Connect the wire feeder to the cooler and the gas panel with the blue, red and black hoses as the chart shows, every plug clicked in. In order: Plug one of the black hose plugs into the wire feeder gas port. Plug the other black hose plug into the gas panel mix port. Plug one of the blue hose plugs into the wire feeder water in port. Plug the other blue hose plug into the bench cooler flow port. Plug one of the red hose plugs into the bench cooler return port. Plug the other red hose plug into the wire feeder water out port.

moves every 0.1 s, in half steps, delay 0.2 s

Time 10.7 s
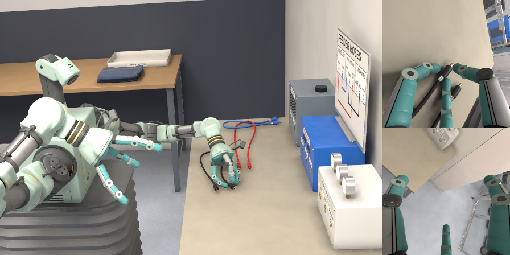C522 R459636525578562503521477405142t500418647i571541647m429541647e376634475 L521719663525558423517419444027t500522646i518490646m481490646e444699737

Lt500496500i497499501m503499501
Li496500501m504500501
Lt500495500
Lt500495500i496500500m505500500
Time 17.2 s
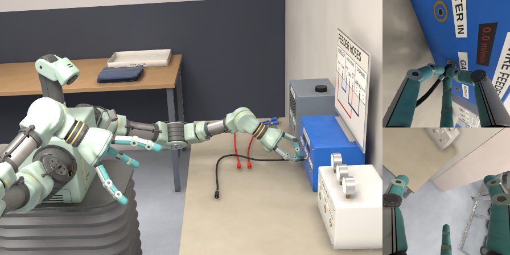C522 R459636525578562503521477405142t500418647i571541647m429541647e376634475 L584707682579558479562426527008t500508642i513495645m487495645e471691712

Lm521507488
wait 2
L502498501t500499499i488503494m511504494
L497498501t500501500i499500500m500501500
Lt500502500i501499500m499500500
L494498501t500503500i502499500m498499500
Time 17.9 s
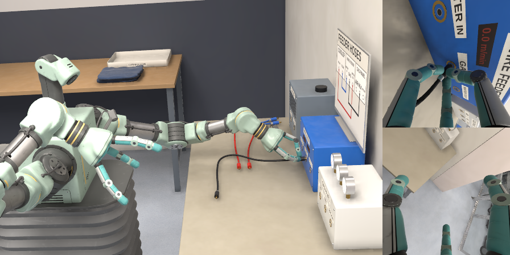C522 R459636525578562503521477405142t500418647i571541647m429541647e376634475 L584707682579558479562426527008t500508642i513494645m487494645e472691711

L490500501
L486500500
L483502501
L483504501
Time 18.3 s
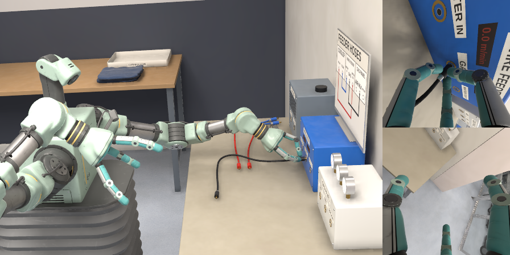C522 R460637525578562502521477405142t500418647i571541647m429541647e376634475 L584707682579558479562426527013t500510642i516493646m485494645e472691711

L486504500m501500500
hold
Lt500499500
Lt500508504i498499501m501499502
